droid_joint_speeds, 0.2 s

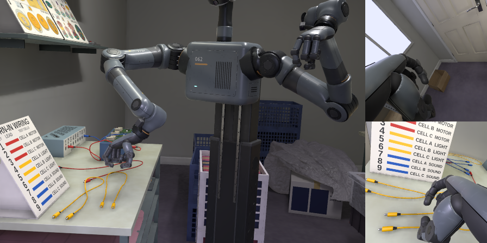R joints 77 42 -94 95 -128 88 -19, 536 -124 932, 30 11 -95, 21 -98 -5, 11, tips 17 27 107, 26 65 109, 6 44 75, -13 40 67. L joints -7 57 57 136 81 -99 13, 392 441 1299, 20 -2 -98, -97 10 -20, 10, tips 18 -28 107, 26 -65 109, 6 -44 75, -13 -40 67. Torso joints 767. Base. Camera 1471 770 1307, -82 -55 -16, -56 82 4

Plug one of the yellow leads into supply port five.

[-0.18, -0.56, -0.11, -0.84, -0.30, -0.58, -0.50, 0.89, 0.000, 0.000, 0.000, 0.000, 0.000, 0.000, 0.000, 0.000, 0.000, 0.000, 0.000, 0.000, 0.00, 0.00, 0.01, 0.00, 0.00, 0.00, 0.00, 0.89, 0.000, 0.000, 0.000, 0.000, 0.000, 0.000, 0.000, 0.000, 0.000, 0.000, 0.000, 0.000, 0.000, 0.000, 0.000, 0.00]
